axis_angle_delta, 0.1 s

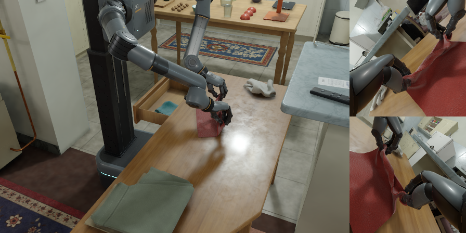R 614 -246 796, 21 11 -97, 58 79 22, 0, tips 19 43 121, 25 61 125, 6 59 125, -13 52 121. L 548 -68 805, 21 11 -97, -98 1 -22, 1, tips 15 -42 121, 25 -60 125, 6 -60 125, -13 -52 121. Base. Camera 883 -1440 1657, -32 76 -57, 93 38 -1

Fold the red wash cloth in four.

right position: -1.3 0.0 -0.2; rotation: 0.59 -0.58 -0.56 1.8; gripper: 0.0; thumb: 0.2 2.5 -1.3; index: -0.2 -2.2 -0.9; middle: 0.0 -1.2 -0.5; ring: 0.0 0.0 0.0
left position: -1.5 0.0 -0.3; rotation: 0.49 -0.73 -0.48 2.1; gripper: 0.0; thumb: 0.6 -2.5 -1.2; index: -0.2 2.2 -0.9; middle: 0.0 1.1 -0.6; ring: 0.0 0.0 0.0
base: 0.0 0.0 0.0
